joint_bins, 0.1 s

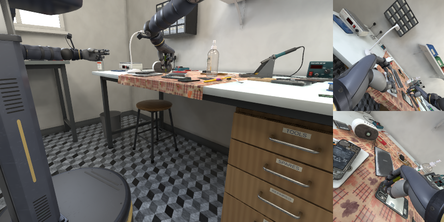R joints 61 43 -92 107 16 -68 89, 555 -159 818, 14 0 -99, 99 -10 14, 4, tips 15 38 124, 25 57 125, 6 57 125, -10 43 57, -22 41 52. L joints -17 27 7 103 120 -36 -3, 471 229 904, 29 -96 0, -96 -29 0, 35, tips 15 -22 124, 24 -72 125, 6 -72 125, -10 -40 66, -22 -39 59. Torso joints 703. Base. Camera -283 -670 856, 82 49 -29, 52 -86 0

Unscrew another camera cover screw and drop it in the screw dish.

128 128 128 128 128 128 128 0 128 132 126 128 126 127 128 126 127 128 128 128 128 128 128 128 128 128 128 128 128 128 92 128 128 128 128 128 128 128 128 128 128 128 128 128 128 128 128 128 128 128
